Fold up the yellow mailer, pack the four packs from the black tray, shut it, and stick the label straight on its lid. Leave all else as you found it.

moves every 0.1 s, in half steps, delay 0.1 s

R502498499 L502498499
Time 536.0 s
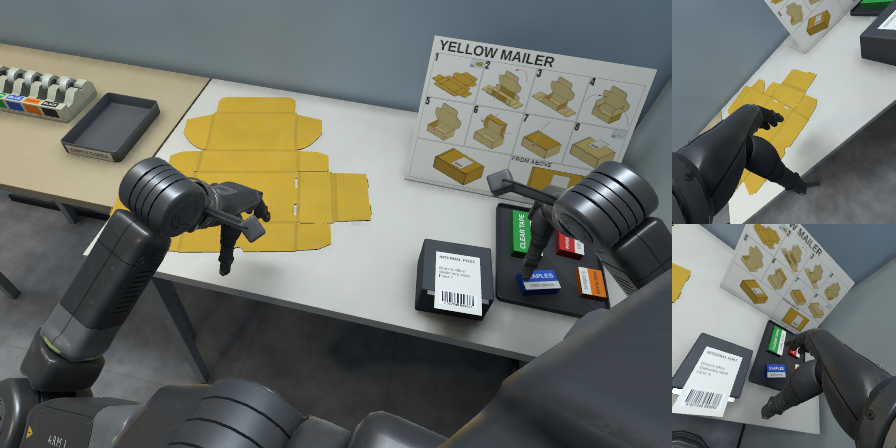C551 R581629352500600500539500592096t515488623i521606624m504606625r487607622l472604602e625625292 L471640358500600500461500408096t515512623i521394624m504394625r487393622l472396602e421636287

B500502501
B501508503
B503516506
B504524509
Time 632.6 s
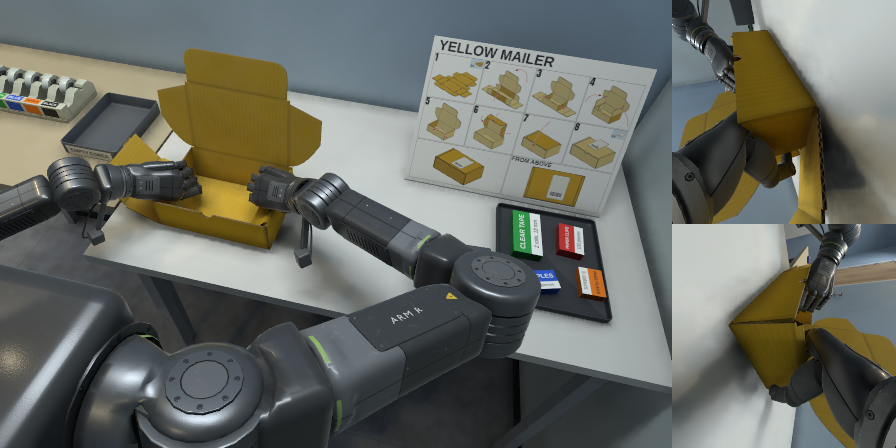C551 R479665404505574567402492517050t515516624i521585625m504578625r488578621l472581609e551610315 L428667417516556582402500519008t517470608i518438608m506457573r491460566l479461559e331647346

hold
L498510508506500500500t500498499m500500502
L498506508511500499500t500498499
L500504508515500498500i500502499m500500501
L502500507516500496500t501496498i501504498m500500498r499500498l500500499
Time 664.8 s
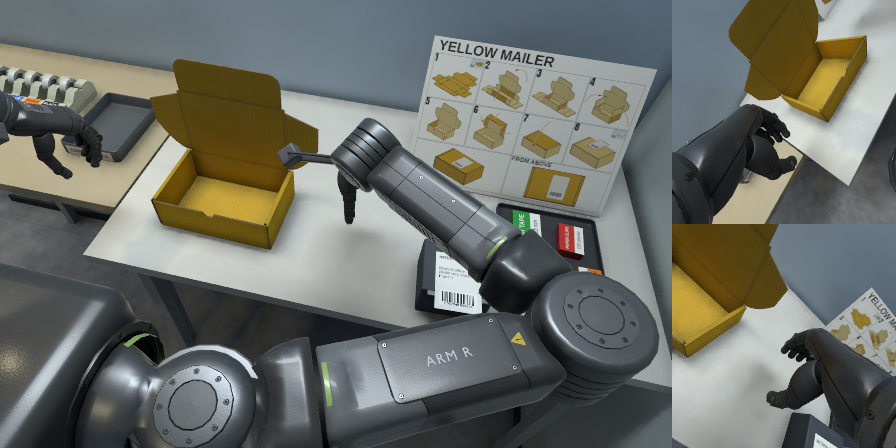C551 R513639381500600500506500600066t515506624i521587626m504587625r487588622l472590609e561590294 L395635394500600500431500428030t514476624i521431625m504431625r488430622l472427609e311617349

hold
L499500498
L496500499
hold
L498498500
hold
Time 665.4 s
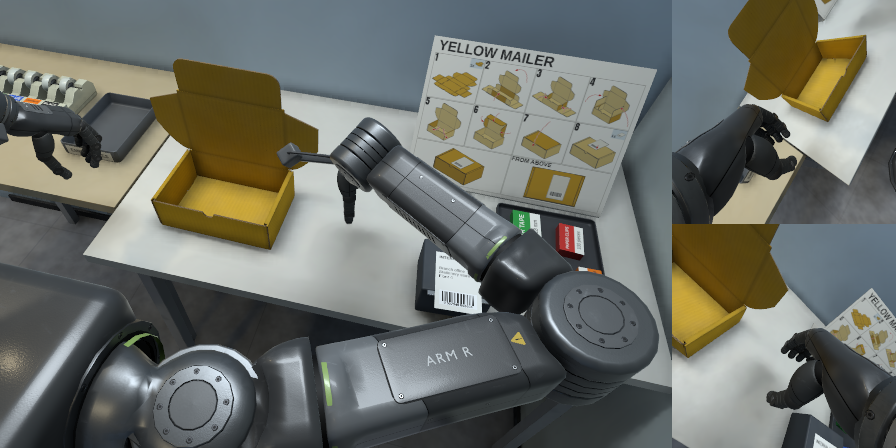C551 R513639381500600500506500600066t515506624i521587626m504587625r487588622l472590609e561590294 L394635394500600500431500428030t514476624i521431625m504431625r488430622l472427609e310617349

hold
B502496500
B508486498
B515474497
B518469497
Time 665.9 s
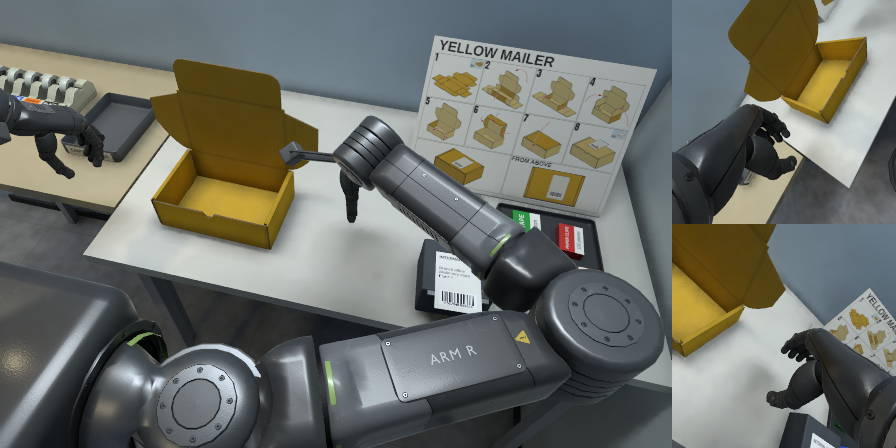C551 R516638382501600500506499600066t515506624i521587626m504587625r487588622l472590609e563590295 L397635394501600500431500428030t514476624i521431625m504431625r488430622l472427609e313617349

B515475497
B507487498
hold
hold
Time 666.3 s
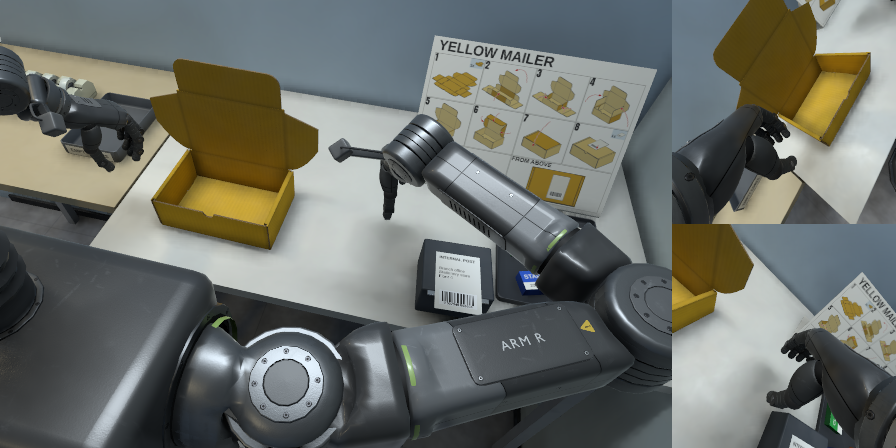C551 R530640385499600500507500600066t515506624i521587626m504587625r487588622l472590609e574590297 L411636399499600499430499428031t514476624i521431625m504431625r488430622l472427609e324617354

hold
hold
hold
hold
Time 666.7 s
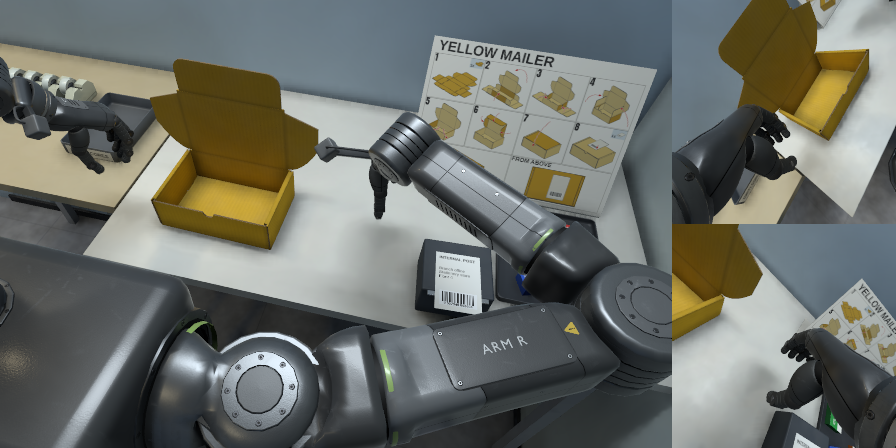C551 R526639384500600500507500600066t515506624i521587626m504587625r487588622l472590609e574590297 L408635397500600500430500428031t514476624i521431625m504431625r488430622l472427609e323617353

hold
hold
R500496498500502500500
R515498500500512500500
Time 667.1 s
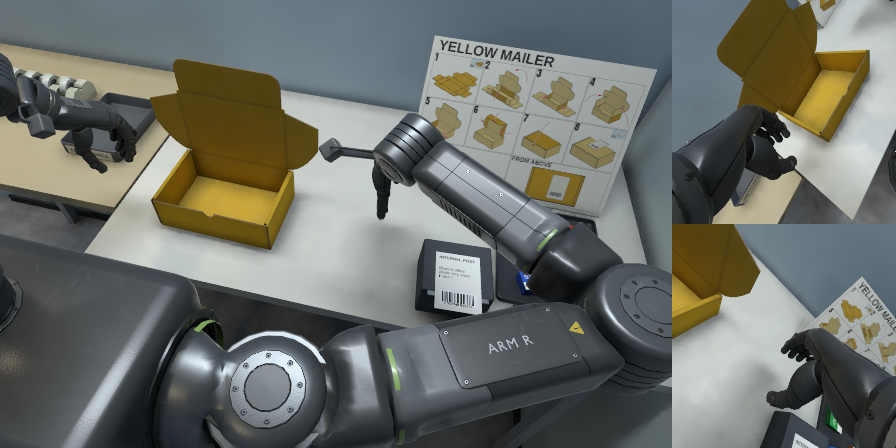C551 R527639384500600500507500600066t515506624i521587626m504587625r487588622l472590609e574590297 L408635398500600500430500428031t514476624i521431625m504431625r488430622l472427609e324617354

R532500502500522500500
R547502502500534500500
R553500503500540500500
R557500502500542500500
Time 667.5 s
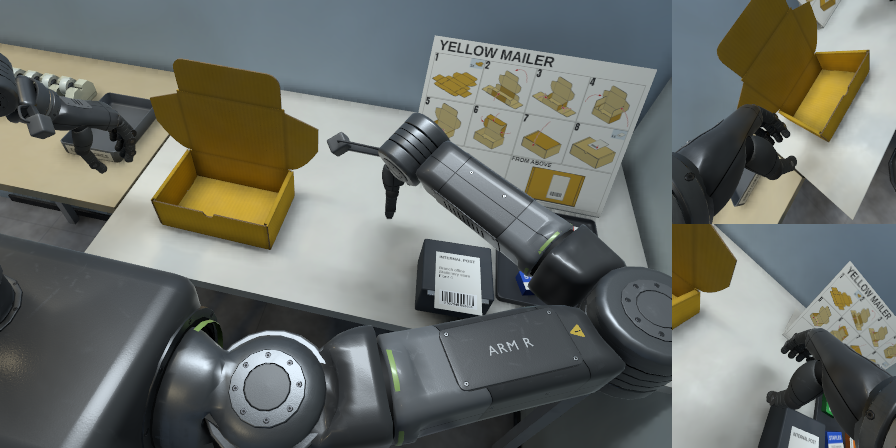C551 R533639385500600500522500597066t515506624i521587626m504587625r487588622l472590609e574590296 L408635398500600500430500428031t514476624i521431625m504431625r488430622l472427609e324617354

R559500503500542500500
R559500503500542500500
R559500505500542498500
R557500504500542498500
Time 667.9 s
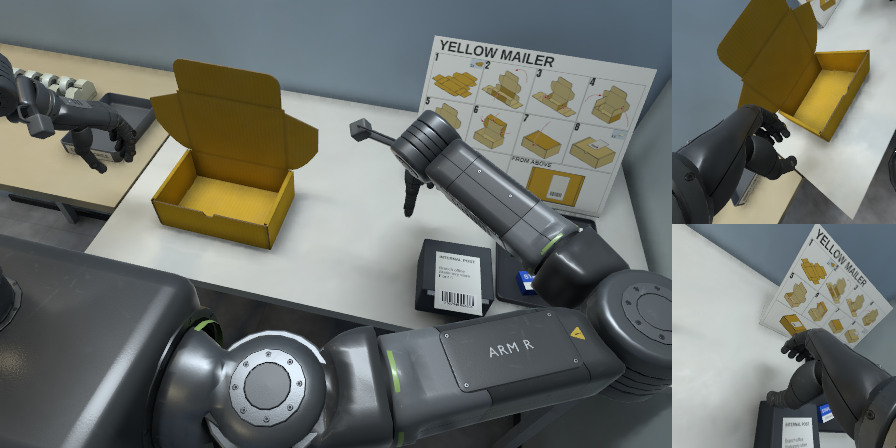C551 R545640386499600500548500588066t515506624i521587626m504587625r487588622l472590609e574590296 L408635398500600500430500428031t514476624i521431625m504431625r488430622l472427609e324617354

R557500502500542500500
R557500502500542500500e497494512
R557500502500542500500
R557500504500544498500
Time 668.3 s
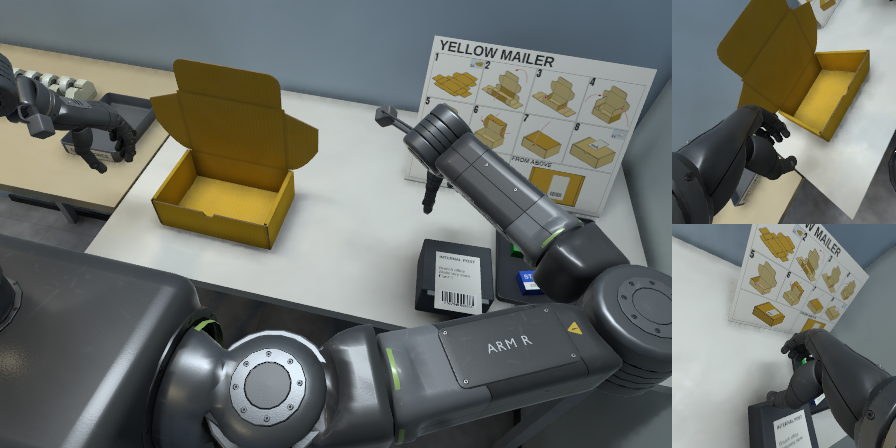C551 R556640386500600500571500571066t515506624i521587626m504587625r487588622l472590609e574590297 L408635398500600500430500428031t514476624i521431625m504431625r488430622l472427609e324617354

R557500502500544500500
R557500504500542500500
R557498502500542500500
R559500503500542498500
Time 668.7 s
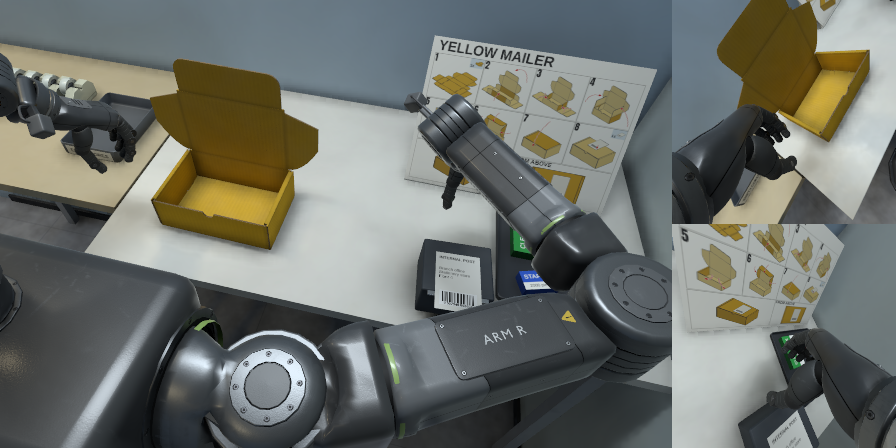C551 R567641387499600500588500548066t515506624i521587626m504587625r487588622l472590609e573590300 L408635398500600500430500428031t514476624i521431625m504431625r488430622l472427609e324617353

R557500502500542498500
R557500504500542500500
R557500502500542500500e491492529
R557500502500542500500e490496532
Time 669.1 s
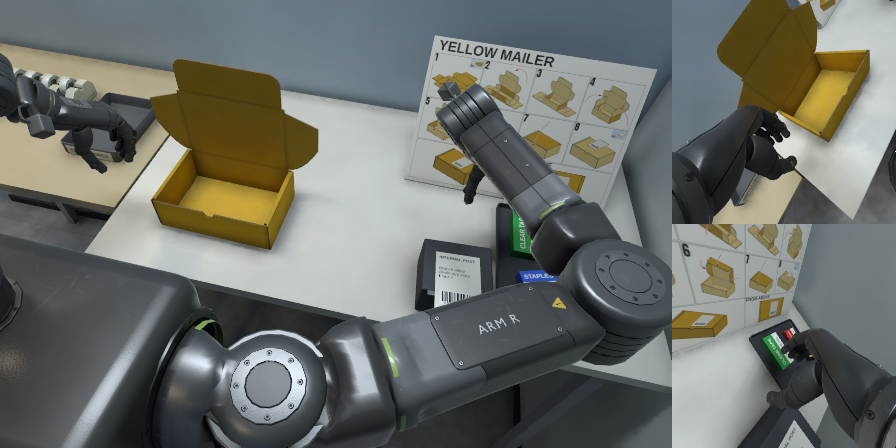C551 R578641388500600500598500522066t515506624i521587626m504587625r487588622l472590609e572591304 L408635398500600500430500428031t514476624i521431625m504431625r488430622l472427609e324617353

R557498502500542498500e488494530
R557500502500542500500e487502534
R559500503500542500500
R564516502500536500500
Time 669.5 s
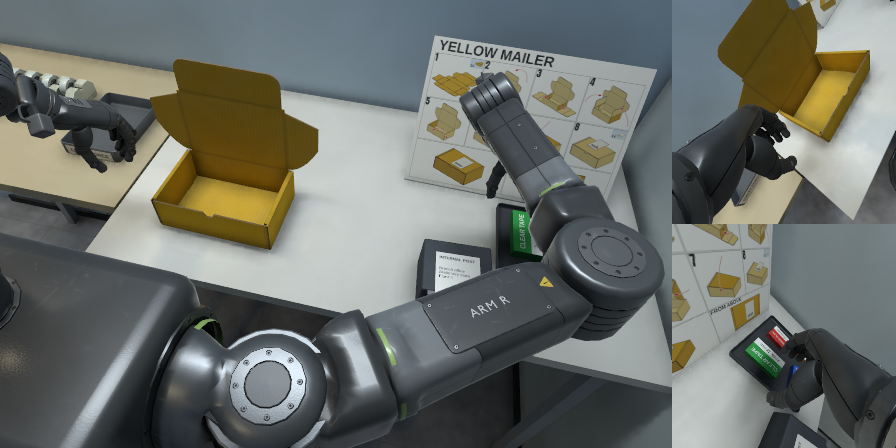C551 R589641389499600501600501494066t515506624i521587626m504587625r487588622l472590609e570590310 L408635398500600500430500428031t514476624i521431625m504431625r488430622l472427609e324616353

R567526503500530498500
R562536501500518498500
R548534500
R525522498
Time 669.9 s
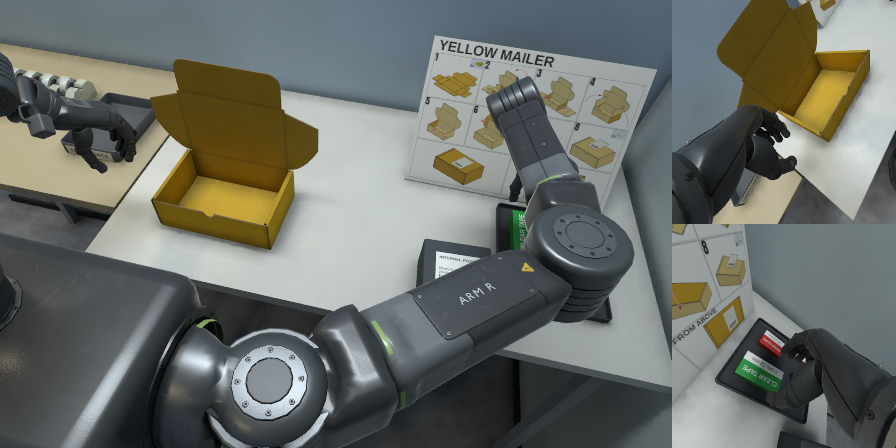C551 R601647390500600500597500477066t515506624i521587626m504587625r487588622l472590609e567592316 L408635398500600500430500428031t514476624i521431625m504431625r488430622l472427609e324616353

hold
hold
hold
hold
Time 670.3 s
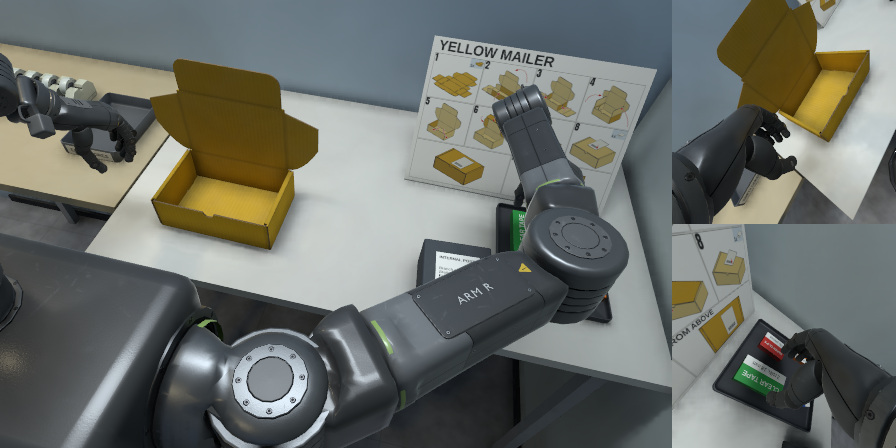C551 R603649390500600500597500477066t515506624i521587626m504587625r487588622l472590609e567594317 L408635398500600500430500428031t514476624i521431625m504431625r488430622l472427609e324616353

hold
hold
R500496498
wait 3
R500510498
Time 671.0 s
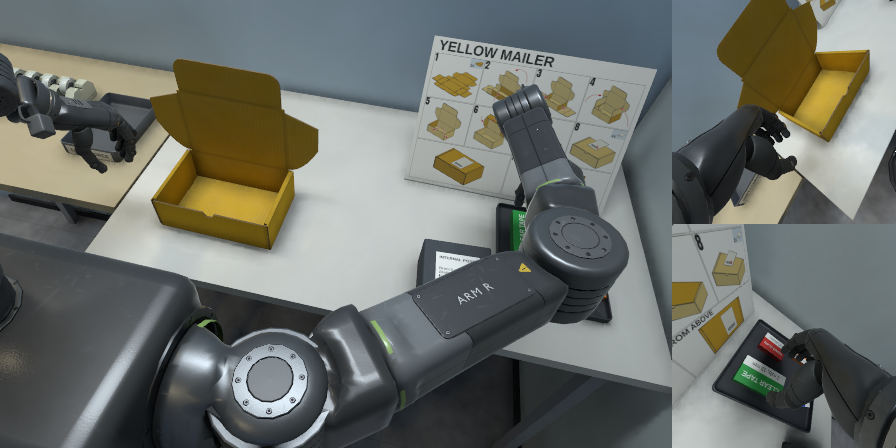C551 R604649390500600500597500477066t515506624i521587626m504587625r487588622l472590609e567594317 L408635398500600500430500428031t514476624i521431625m504431625r488430622l472427609e324616353

R500526498
R503550497500498500500
R503562497
R503566497
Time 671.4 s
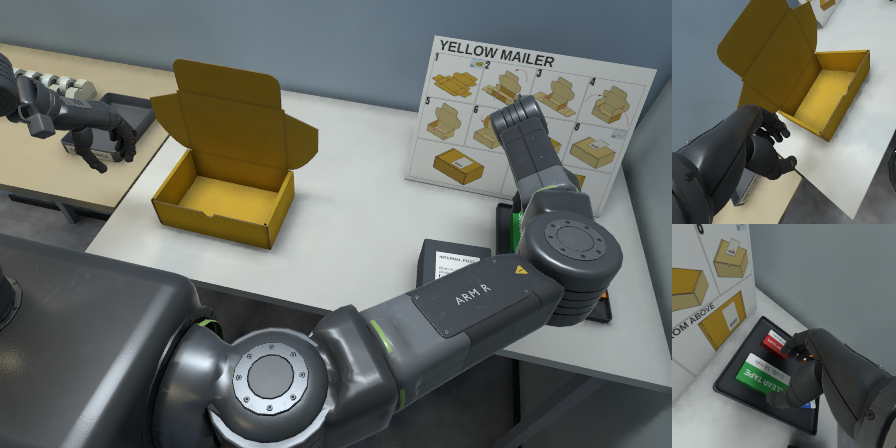C551 R604655390500600500597500477066t515506624i521587626m504587625r487588622l472590609e566596317 L408635398500600500430500428031t514476624i521431625m504431625r488430622l472427609e324616353

R500560498e494520509
R500548500
R498534500
R499518498
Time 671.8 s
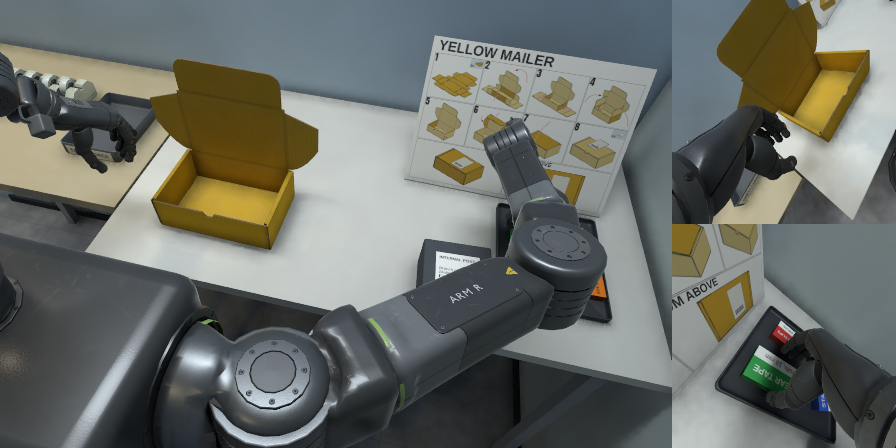C551 R605667390500600500597500478066t515506624i521587626m504587625r487588622l472590609e565600319 L408635398500600500430500428031t514476624i521431625m504431625r488430622l472427609e324617353

hold
hold
Rt500503500i500498500m500497500r500498500l500498500
Rt500505500i500492500m500495500r500492500l500493500
Ri500490500r500490500l500491500
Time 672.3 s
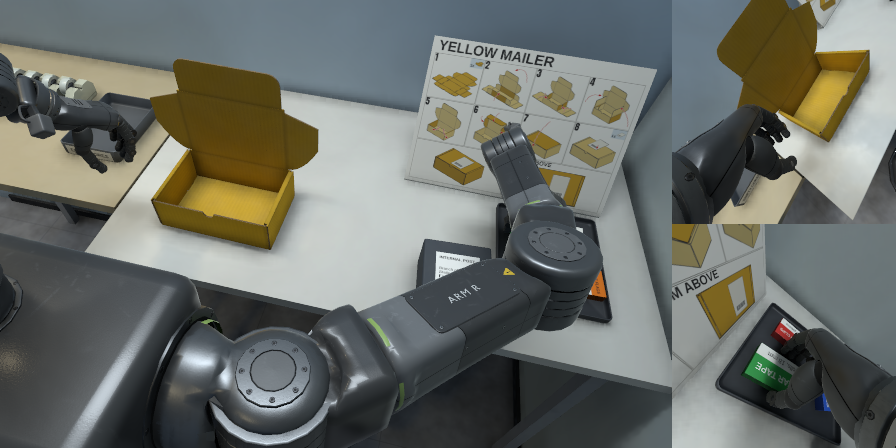C551 R605668390500600500597500478064t515508624i521586626m504586625r487587622l473588609e565601319 L408635398500600500430500428031t514476624i521431625m504431625r488430622l472427609e324616353

Rt500504500i500496500m500495500r500495500l500496500
Rt500504500i500496500m500495500r500496500l500497500
Rt501500500i500499500m501500500r500497500l500497500
Rt500505500i500496500m500500499r500495500l500495500
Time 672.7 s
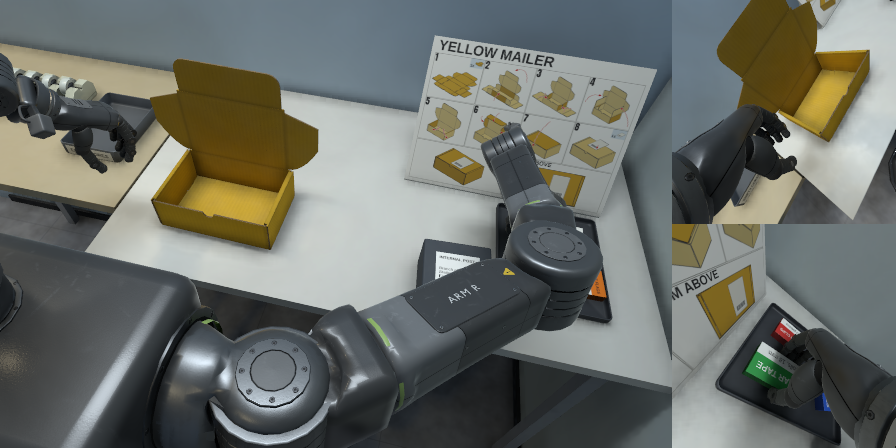C551 R605668390500600500597500478053t515511624i521579626m504580625r487579622l473581609e565601319 L408635398500600500430500428031t514476624i521431625m504431625r488430622l472427609e324616353

Rt501511499i499494499m500499499r500497500
Rt500515498i499493499m500497499
hold
Rt500515498i500490499m500496500r501497499l500497500
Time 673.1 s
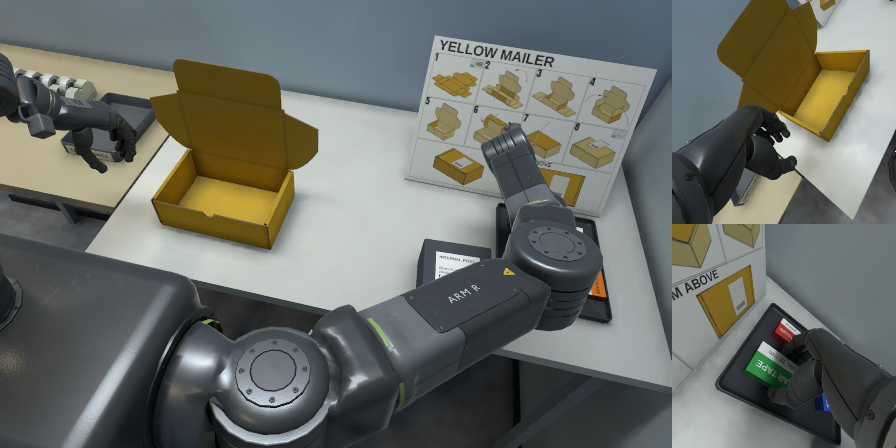C551 R605668390500600500597500478050t516513624i521579625m504579625r487578622l473577609e565601319 L408635398500600500430500428031t514476624i521431625m504431625r488430622l472427609e324616353

Ri500489499
hold
Rr500498500
R498488500t499514499i500491499
R498468500t499513499m500498500
R494444500500492500500t499512499
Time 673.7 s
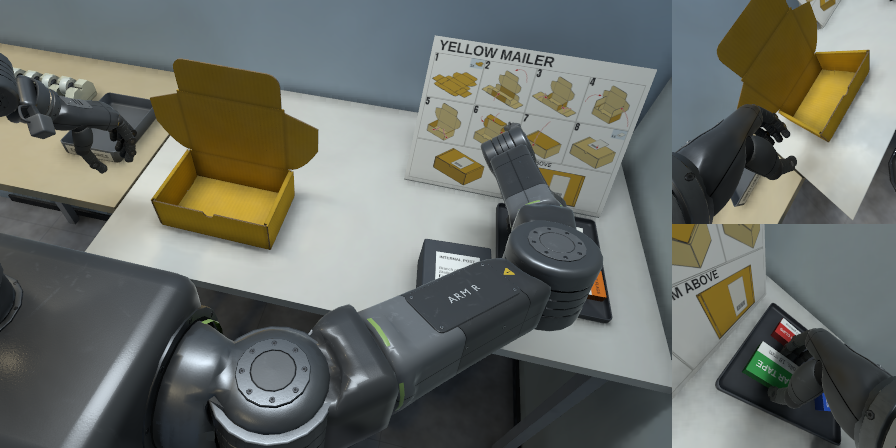C551 R605668390500600500597500478050t515513624i521578626m504578625r487578622l473574609e565601319 L408635398500600500430500428031t514476624i521431625m504431625r488430622l472427609e324616353

R487422501500480500500t500511499i500492499
R477412500500470500500
R470410503500462500500t500510499i500493499
R460422504500460500500e517466465
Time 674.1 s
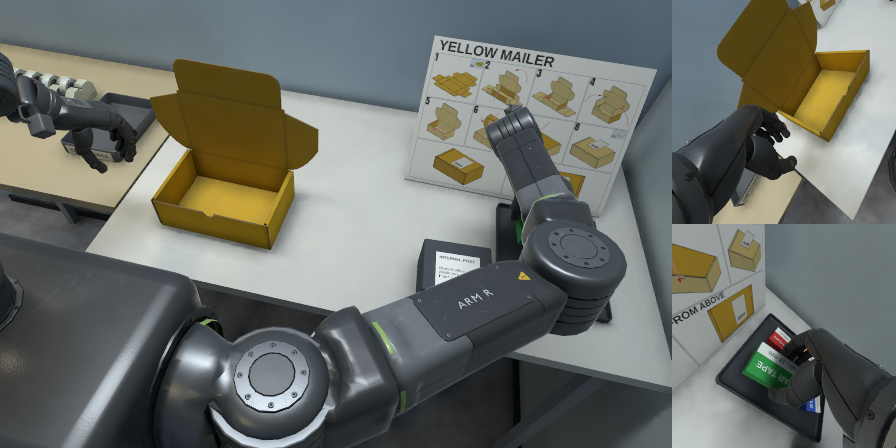C551 R603656390500600500599500488050t515513624i521578626m504578625r487578622l473574609e568596314 L408635398500600500430500428031t514476624i521431625m504431625r488430622l472427609e324616353

R448436503500458500500e515470465
R430454501500458500500m500499500
R414472497500460500500
R404486496500460500500
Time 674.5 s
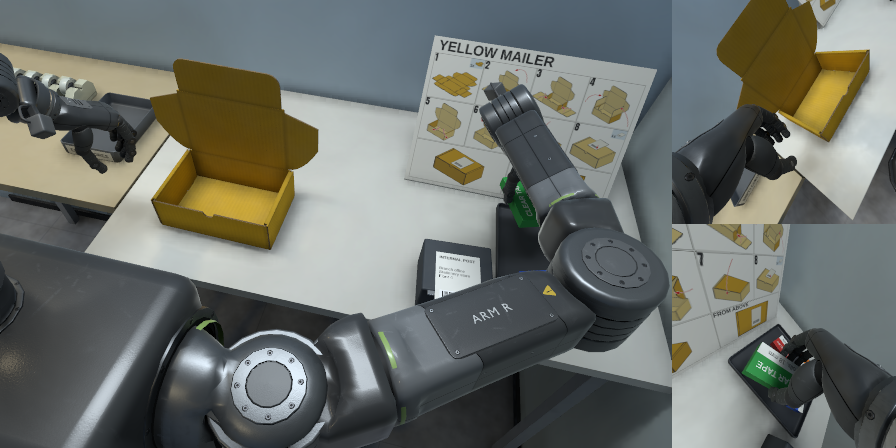C551 R593643391500600500599500515050t515513624i521578626m504578625r487578622l473574609e571591307 L408635398500600500430500428031t514476624i521431625m504431625r488430622l472427609e324617354

R398494495500460500500
R396496494500458502500
R394496494500458502500e503494488
R394496494500458502500
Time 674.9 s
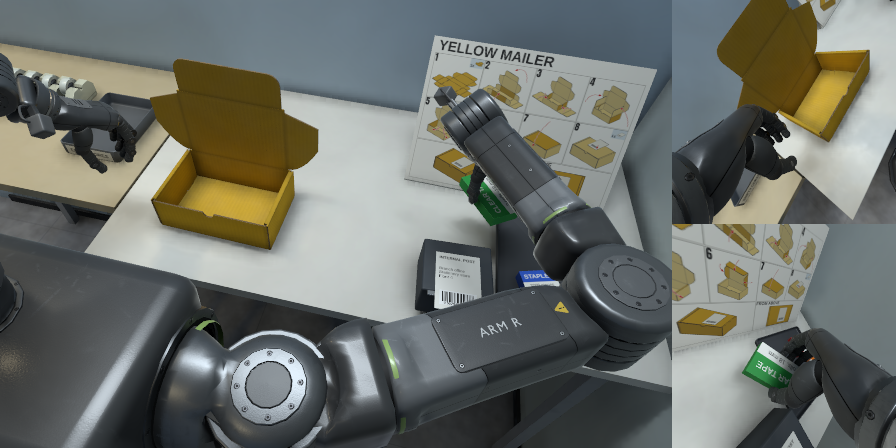C551 R575642390501600500591499541050t515513624i521578626m504578625r487578622l473574609e572591303 L408635398500600500430500428031t514476624i521431625m504431625r488430622l472427609e324617354

R394496496500458500500
R394496496500458500500
R396496496500460500500
R396496494500460502500
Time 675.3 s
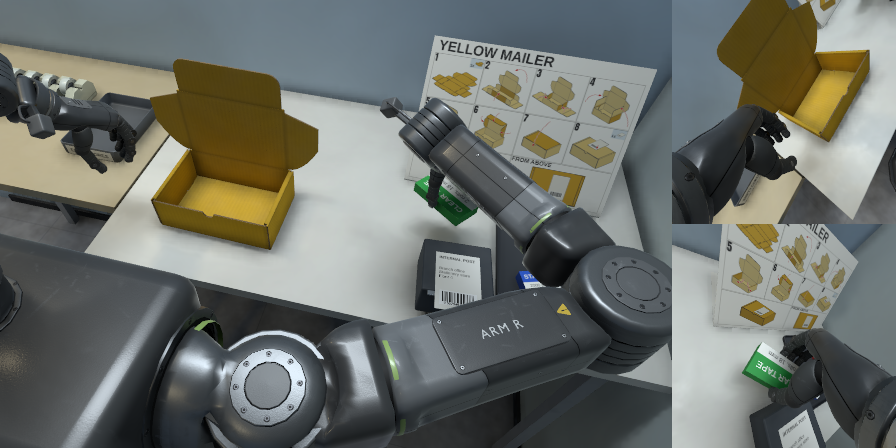C551 R555642389501600500577499564050t515513624i521578626m504578625r487578622l473574609e572590302 L408635398500600500430500428031t514476624i521431625m504431625r488430622l472427609e324617354

R396496494500458502500e493494521
R396496494500458500500e492492525
R396496496500458500500e488492532
R391496497500460500500e486496538
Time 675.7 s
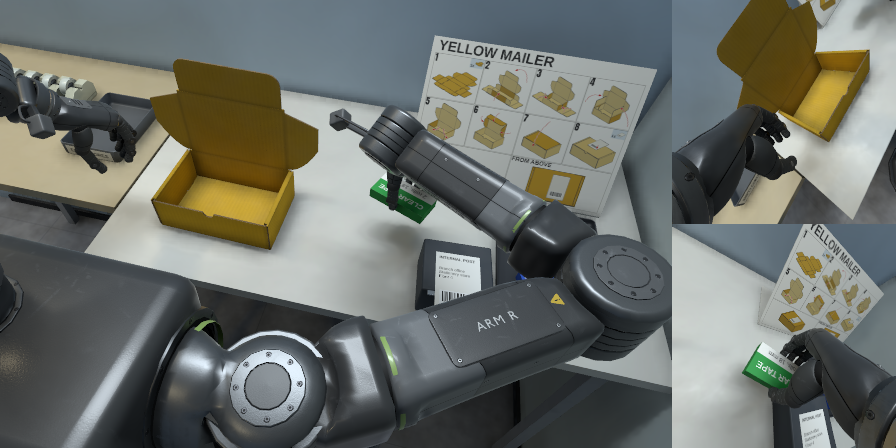C551 R535641388500600500557500582050t515513624i521578626m504578625r487578622l473574609e571590306 L408636398500600500430500428031t514476624i521431625m504431625r488430622l472427609e324617354

R385496499500460502500e479496550
R381500505500464502500e472498563
R380500511500470500500e462498577
R381502515500478500500e454500583
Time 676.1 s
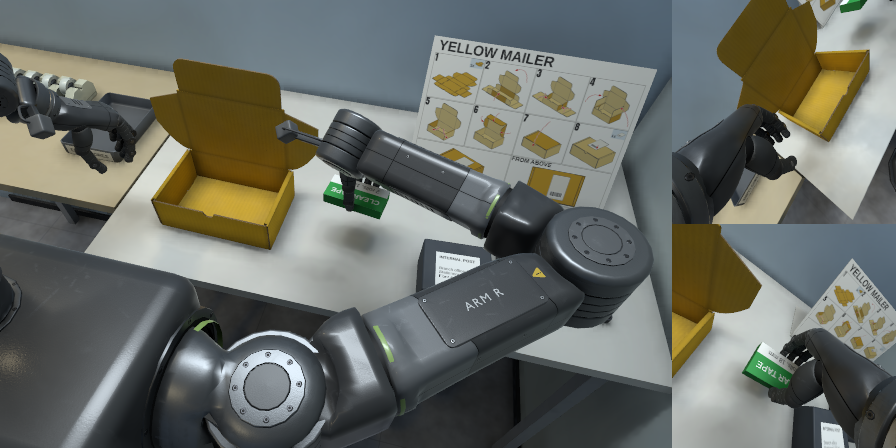C551 R514641388500600500533500594050t515513624i521578626m504578625r487578622l473574609e568589315 L408636398500600500430500428031t514476624i521431625m504431625r488430622l472427609e324617354

R380504519500484500500e442500590
R381506523500488502500e429502593
R382508528e421504593
R383508530500496500500e416506588
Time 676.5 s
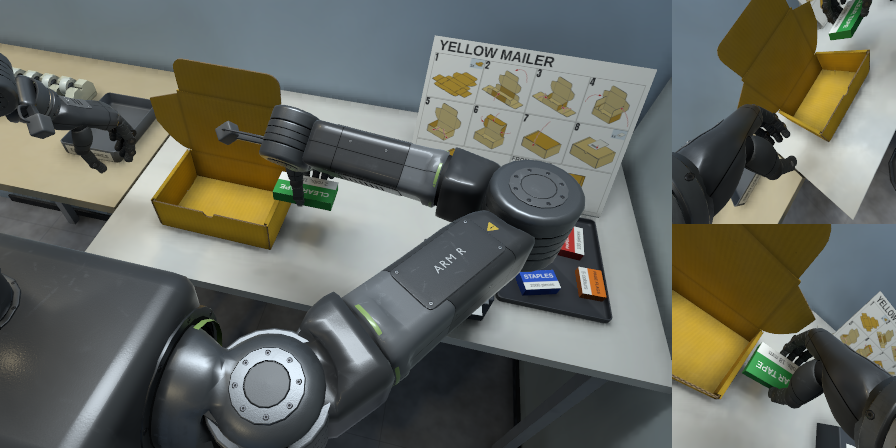C551 R491642392500600500521500598050t515513624i521578626m504578625r487578622l473574609e556589332 L408635398500600500430500428031t514476624i521431625m504431625r488430622l472427609e324616353

R383506530502496500500e407506582
R383506528t501511499m500498499e401506574
R385506529502498500500e394506566
R385508529500498500500e394508558
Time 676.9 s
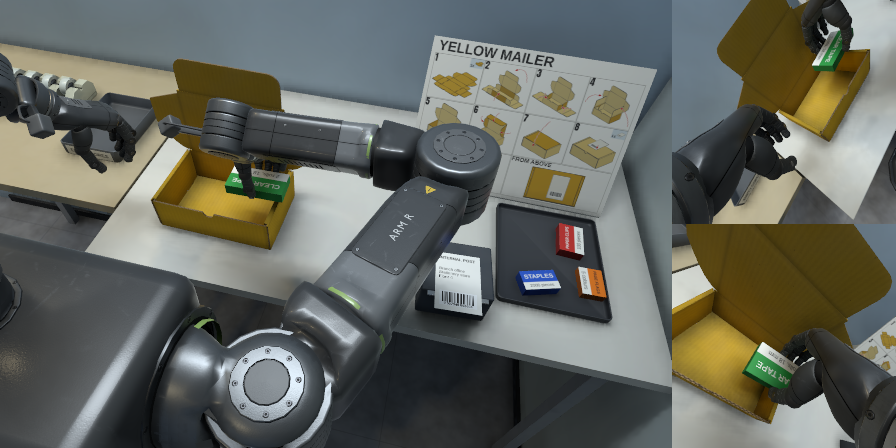C551 R468644398500600500519500598050t515513624i521578626m504578625r487578622l473574609e539590348 L408636398500600500430500428031t514476624i521431625m504431625r488430622l472427609e324617354

R389508530500496500500e393508549
R403506525t500513499e408508536
R425504518i500492499e430506523
R454500511m500498500
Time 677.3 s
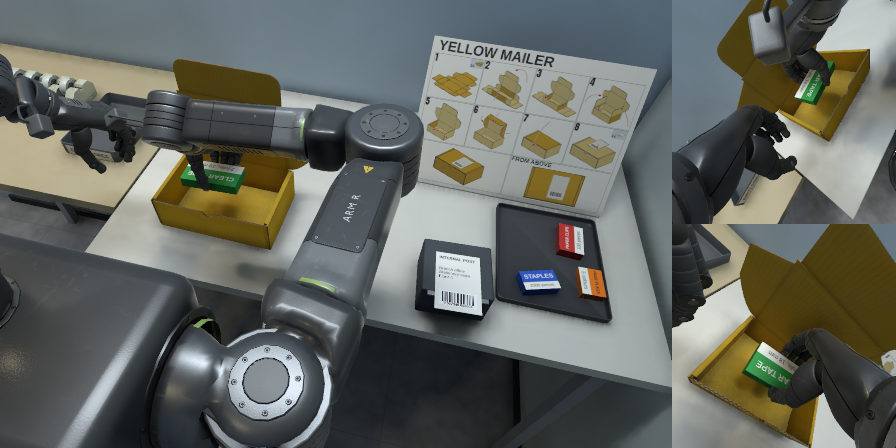C551 R447646403501600499517501599050t515513625i521578626m504578625r487578622l473574609e519591358 L408636398500600500430500428031t514476624i521431625m504431625r488430622l472427609e324617354

R481498503
hold
hold
hold
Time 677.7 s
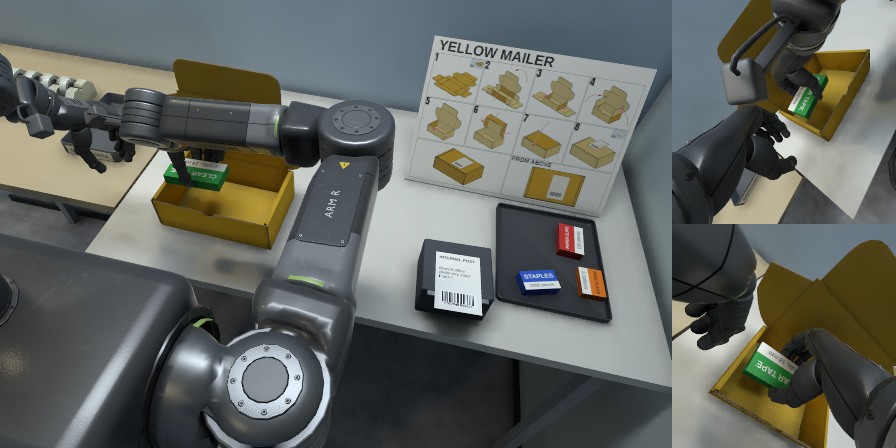C551 R441646405501600500517500599050t515513625i521578626m504578625r487578622l473574609e513592359 L408635398500600500430500428031t514476624i521431625m504431625r488430622l472427609e324617354

hold
Rt500511499i500493499
hold
R505498497
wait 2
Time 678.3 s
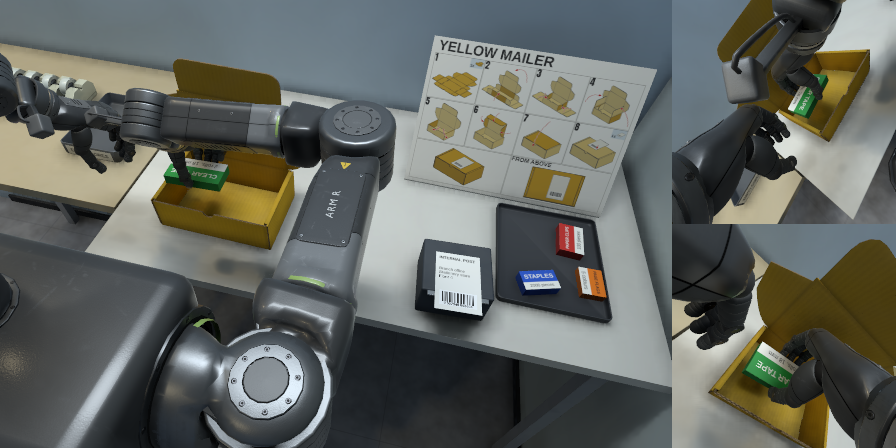C551 R441646405500600500517500599050t515513625i521578626m504578625r487578622l473574609e513592359 L408636398500600500430500428031t514476624i521431625m504431625r488430622l472427609e324617354

hold
R503516503
R506536508502502500500
R506560508
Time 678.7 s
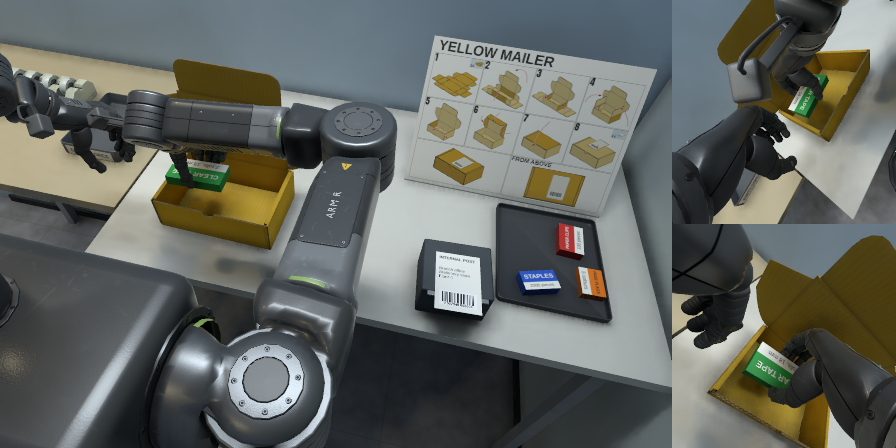C551 R441648405500600500517500599050t515513625i521578626m504578625r487578622l473574609e514592359 L408635398500600500430500428031t514476624i521431625m504431625r488430622l472427609e324617354

R503570505
R500576500e494540499
R500568498e492534498
R501554496e494526499
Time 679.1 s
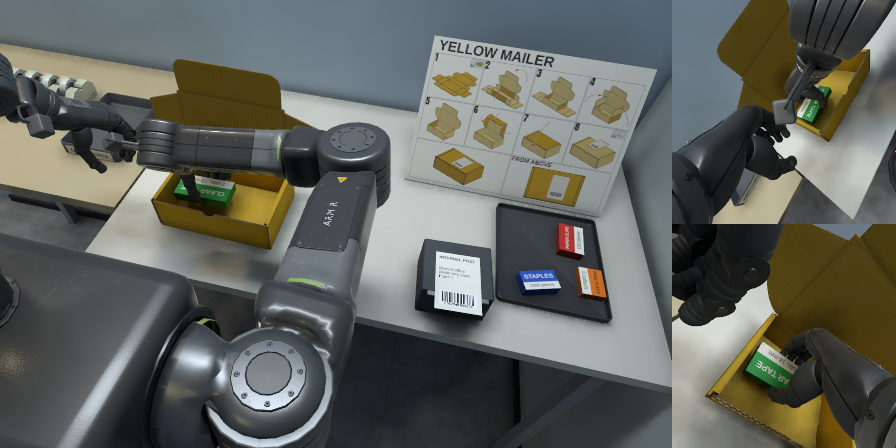C551 R442662407500600500518500598050t515513625i521578626m504578625r487578622l473574609e513600359 L408636398500600500430500428031t514476624i521431625m504431625r488430622l472427609e324617354

R501536496
R500518498
hold
hold
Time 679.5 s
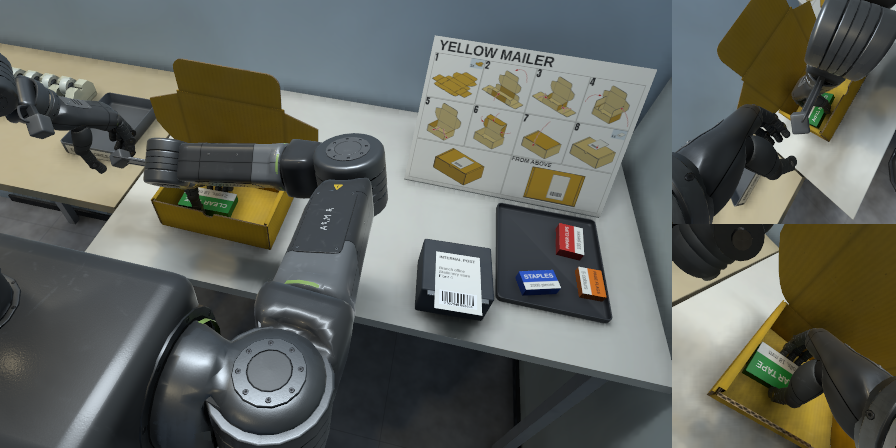C551 R442669407500600501518499598050t515513625i521578626m504578625r487578622l473574609e512604359 L408636398500600500430500428031t514476624i521431625m504431625r488430622l472427609e324617354

hold
Rt500506500i500496500m500499500r500499500
Rt500499500i500499500m500499500r500499500
Ri500501500m500501500r500501500l500501500
Rt500499500i500502500m500502500r500502500l500502500
Rt500499500i500503500m500503500r500503500l500503500
Rt500498500i500503500m500503500r500503500l500504500
Rt500494500i500507500m500506500r500508500l500511500
Rt500496500
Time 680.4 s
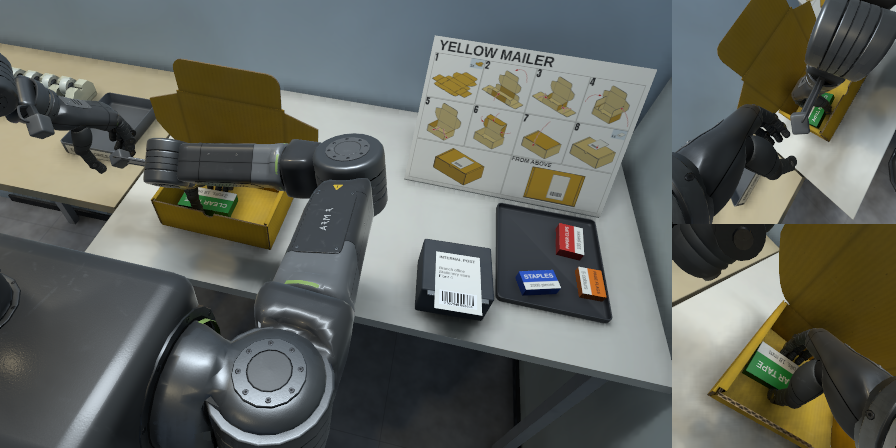C551 R442669407500600500518500598057t515510625i521581626m504582625r487581622l473578609e512604359 L408636398500600500430500428031t514476624i521431625m504431625r488430622l472427609e324617354

Rm500504500
hold
R502486499t500501500l500502500
R502468499
